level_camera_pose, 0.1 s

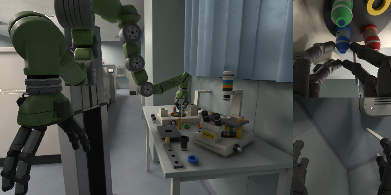R -200 189 300, 0 100 0, 38 0 93, 126, tips 18 -74 147, 18 74 147, -18 74 147, -18 -74 147. L 266 283 1202, -2 90 43, -100 0 -5, 23, tips 18 20 145, 18 -19 146, -18 -7 145, -18 8 145. Base. Camera 1195, 0 17 99, 100 2 0
R450547325500600500538500593126t500500500i500500500m500500500r500500500 L566571551498590543400500495023t500500500i500500500m500500500r500500500 B500500500

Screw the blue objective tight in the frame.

L566568551498590543400500495033t500507501i500495500m500487501r500513501
